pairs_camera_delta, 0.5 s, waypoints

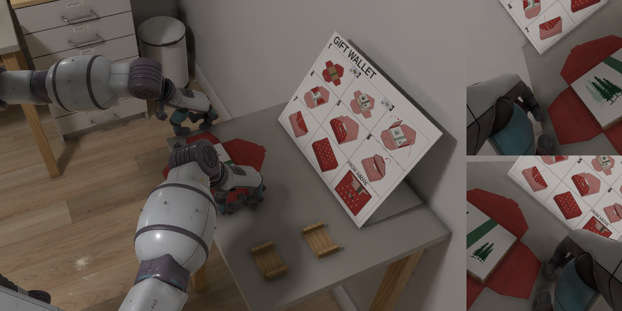R 20 129 1245, 3 74 67, 90 -31 30, 12, tips 24 35 133, 26 80 135, 9 54 93. L -112 -73 1430, -4 62 78, -90 32 -30, 12, tips 25 -35 133, 26 -81 135, 8 -54 93. Camera 1820, 0 -68 -73

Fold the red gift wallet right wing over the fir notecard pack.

R: position x=-1 y=+3 z=+3 grip=+1 thumb thumb_x=+0 thumb_y=+1 thumb_z=+0 index index_x=+0 index_y=+2 index_z=+1 middle middle_x=-1 middle_y=+0 middle_z=+0 | L: position x=-1 y=+3 z=+4 rotation rx=+0.0 ry=+0.0 rz=+0.0 grip=+1 thumb thumb_x=+0 thumb_y=+0 thumb_z=+1 index index_x=-1 index_y=-1 index_z=+0 middle middle_x=+0 middle_y=+0 middle_z=+0
